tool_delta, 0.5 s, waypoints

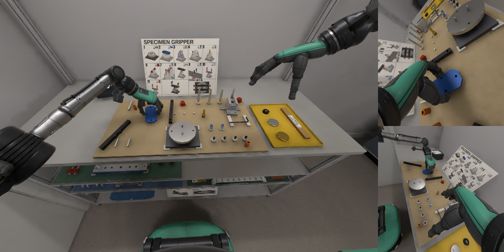R 254 209 344, -23 94 -26, -75 0 67, 96, tips 15 -12 123, 21 106 124, 4 106 125, -13 107 122, -28 104 102. L -184 422 466, -8 99 7, -98 -7 -20, 52, tips 15 -12 124, 24 -78 125, 6 -78 125, -10 -40 59, -21 -40 54. Base. Head -3 40. Camera 456, 1 74 67, 100 -1 0

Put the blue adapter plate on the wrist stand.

R500500500t500500500i500500500m500500500r500500500l500500500 L499501482500500500485t501488499i499507499m500505499r499498496l500499498 B500500500
